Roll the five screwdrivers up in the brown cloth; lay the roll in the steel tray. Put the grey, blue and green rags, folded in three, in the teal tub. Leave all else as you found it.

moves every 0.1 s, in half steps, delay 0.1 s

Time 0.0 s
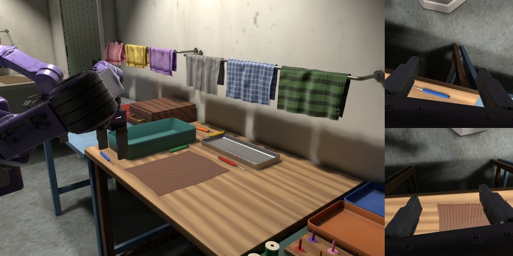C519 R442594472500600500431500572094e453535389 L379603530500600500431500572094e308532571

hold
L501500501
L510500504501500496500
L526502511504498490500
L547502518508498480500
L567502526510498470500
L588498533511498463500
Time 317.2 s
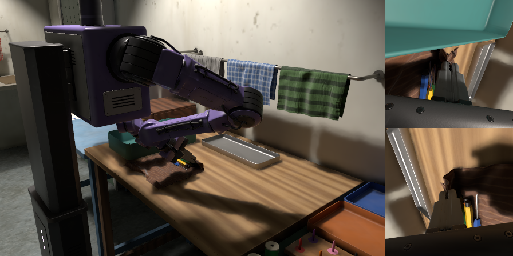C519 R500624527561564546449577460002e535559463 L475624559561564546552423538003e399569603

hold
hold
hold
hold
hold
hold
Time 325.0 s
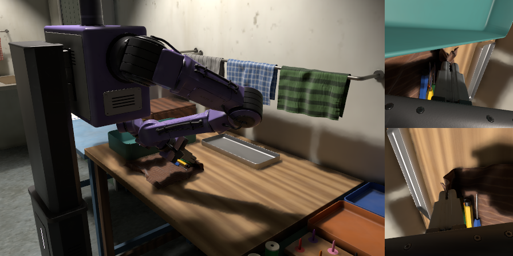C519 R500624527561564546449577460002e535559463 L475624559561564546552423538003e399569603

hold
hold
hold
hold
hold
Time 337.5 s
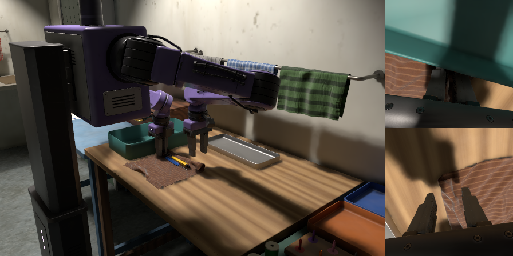C519 R505619526500600500421500439042e542545454 L468633561496600503572500569016e405560608

hold
L500500500500500500497
hold
L500500500500500500497
hold
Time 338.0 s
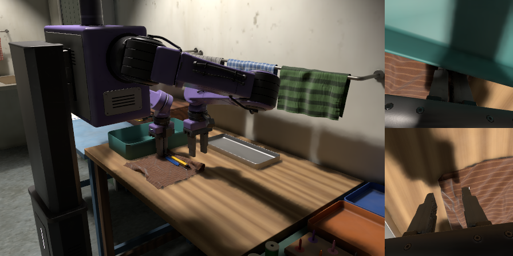C519 R505619526500600500421500439042e542545454 L469633561496600503572500569005e405560608

L500500500500500500497
hold
hold
hold
R499496501 L501488501497502497500
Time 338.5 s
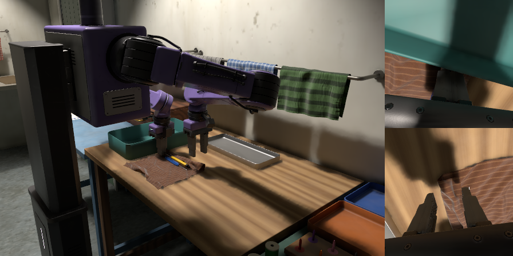C519 R505619526500600500421500439042e542545454 L469633561496600503572500569002e405560608

R497492503500500500497 L501476501494504494506
R494490506 L503468503494506494500
R494490506 L504468504496508496500
R494490506 L509470506497508497500
R494490506 L510470507499508499500e499492504
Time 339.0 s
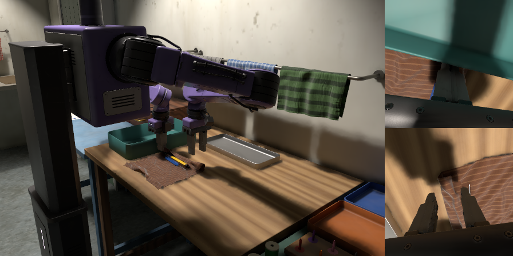C519 R504617527500600500421500439039e542544455 L469628562500600500575500566003e403557610

R494490506 L513472510
R494490506500500500497 L514476511500506500500
R494490506 L517480514500506500500
R494490506 L520482514500506500500
R494490506 L523484517500506500500
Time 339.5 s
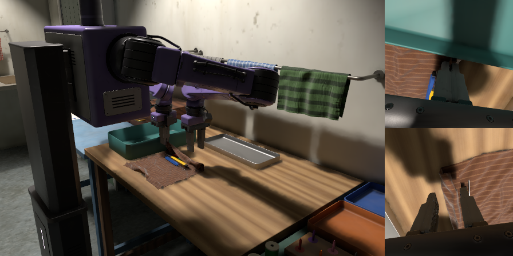C519 R503615529500600500421500439036e542543456 L472622564500600500578500563003e404555611

R494490506 L523488517500506500500
R496492504 L516494513
hold
hold
hold
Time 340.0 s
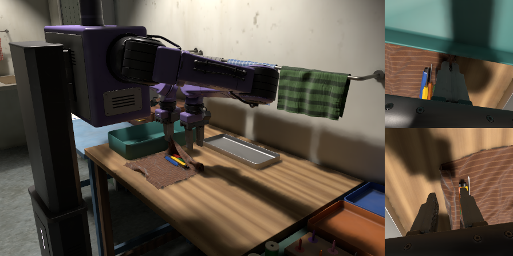C519 R502613530500600500421500439036e542542458 L476620567500600500580500560003e406553611

L500500500
L501500501
L507500507497502506500
L513500513493504510500
L520502517490504513500
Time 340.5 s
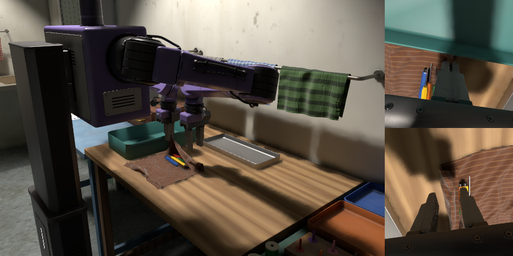C519 R502613530500600500421500439036e542542458 L477620568497600498580503559003e407553611

L520504517489504514500e524504493
L520504517489504514500e528506491
L518506515489506514500
L518508515487508516500
L518510513489508517500
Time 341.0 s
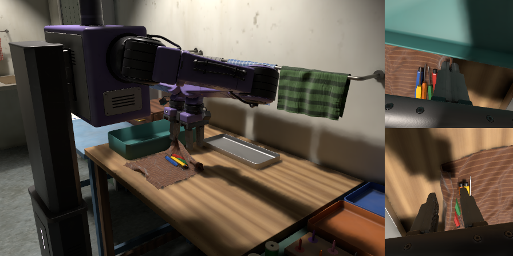C519 R502613530500600500421500439036e542542458 L481621571487599491581516556003e412554610

L517514514487508518500
L516516513489508517500
L510510510492506511500
L504504504
hold
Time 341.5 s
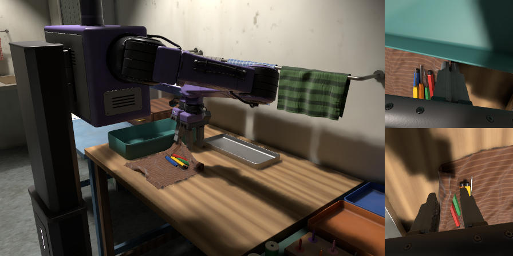C519 R502613530500600500421500439036e542542458 L484624574474595484582531549003e420554607

R499500499
hold
R501502499
R504510499 L494494494506496494500
R507518496 L489486489511492486500e466498512
R511524494 L482482485514490480500
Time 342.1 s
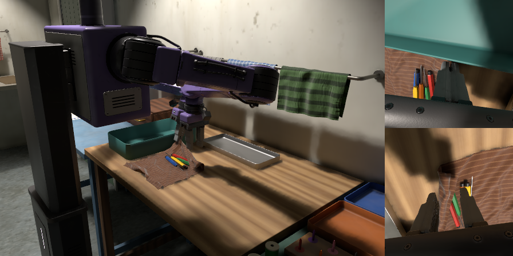C519 R502614529500600500421500439036e542542458 L484624574475595484582530550003e420554607

R511526494e497518486 L479484482514490477500
R513526493 L477490480513492479500
R513526493 L479496482514492480500
R514526494 L479498482513494482500
R511526494 L479498482514494483500
